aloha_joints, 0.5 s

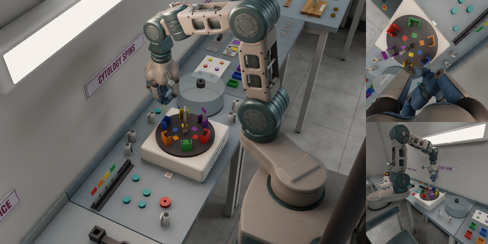R joints 31 -27 5 114 0 61 -3, 529 -108 209, 1 0 -100, 100 0 1, 0, tips 0 -8 157, -23 0 97, 0 8 157, 15 0 128. Torso joints 588. Base. Camera 25 736 1055, 33 -64 -69, -89 -45 -1
[0.544, -0.472, 0.087, 1.988, -0.008, 1.061, -0.060, 0.00, 0.000, -0.008, 0.157, -0.023, 0.000, 0.097, 0.000, 0.008, 0.157, 0.015, 0.000, 0.128, 0.588, 0.000, 0.000, 0.000]

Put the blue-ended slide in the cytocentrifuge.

[0.544, -0.478, 0.093, 2.002, 0.012, 1.044, -0.073, 0.00, 0.000, -0.004, 0.156, -0.023, 0.000, 0.098, 0.000, -0.001, 0.152, 0.018, 0.000, 0.125, 0.588, 0.000, 0.000, 0.000]
